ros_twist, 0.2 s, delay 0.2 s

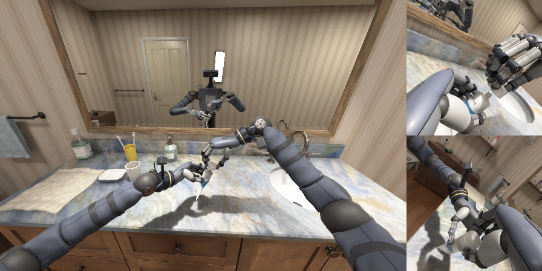R 571 -8 1119, -3 34 -94, 1 94 34, 28, tips 16 24 125, 21 68 125, 4 67 125, -12 62 122, -28 64 109. L 571 15 1062, -1 -94 -34, -100 4 -8, 28, tips 16 -25 124, 22 -67 125, 4 -68 125, -12 -69 122, -28 -65 110. Camera 143 5 1432, 91 5 -41, 5 -100 0

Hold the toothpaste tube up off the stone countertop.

right_twist: {linear: {x: 0.001, y: 0.011, z: -0.031}, angular: {x: 0.00, y: 0.00, z: 0.00}}
right_gripper: {position: 0.013}
right_thumb: {thumb_x: 0.000, thumb_y: 0.000, thumb_z: 0.000}
right_index: {index_x: 0.000, index_y: 0.000, index_z: 0.000}
right_middle: {middle_x: 0.000, middle_y: 0.000, middle_z: 0.000}
right_ring: {ring_x: 0.000, ring_y: 0.000, ring_z: 0.000}
right_little: {little_x: 0.000, little_y: 0.000, little_z: 0.000}
left_twist: {linear: {x: 0.000, y: 0.000, z: 0.000}, angular: {x: 0.00, y: 0.00, z: 0.00}}
left_gripper: {position: 0.013}
left_thumb: {thumb_x: 0.000, thumb_y: 0.000, thumb_z: 0.000}
left_index: {index_x: 0.000, index_y: 0.000, index_z: 0.000}
left_middle: {middle_x: 0.000, middle_y: 0.000, middle_z: 0.000}
left_ring: {ring_x: 0.000, ring_y: 0.000, ring_z: 0.000}
left_little: {little_x: 0.000, little_y: 0.000, little_z: 0.000}
